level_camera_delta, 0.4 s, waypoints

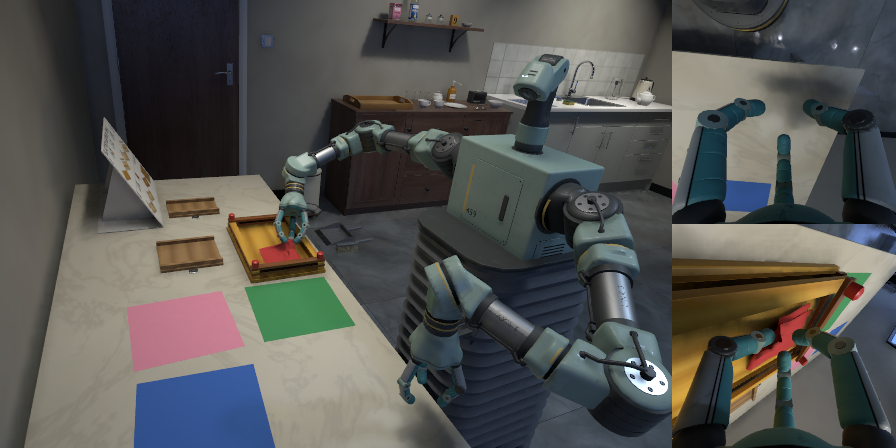R -80 641 1215, 2 70 -72, 2 -72 -70, 24, tips 0 -20 146, 17 10 146, -17 10 146. L 223 623 626, 0 100 0, 86 0 -52, 50, tips 0 33 147, 28 -17 147, -28 -16 147. Base. Camera 693, 4 43 90, 100 -9 0

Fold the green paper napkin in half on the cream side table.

R510450521499500500506t500496500i505502501m495502500 L500500500500500500501t500500500i500500500m500500500 B500500500
